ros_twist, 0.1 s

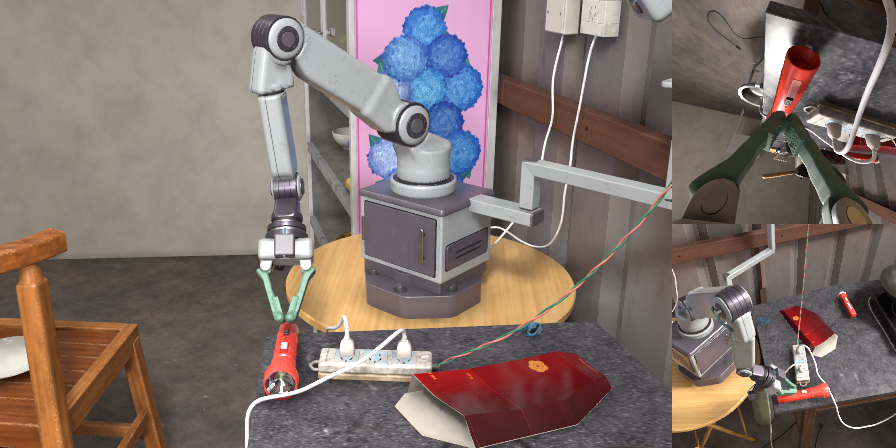R 386 35 69, 46 44 -77, -69 72 0, 0. Camera 1075 845 603, -66 -67 -34, -70 71 -2

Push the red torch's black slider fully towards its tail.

twist: {linear: {x: 0.000, y: 0.001, z: -0.051}, angular: {x: 0.00, y: 0.00, z: 0.00}}
gripper: {position: 0.001}
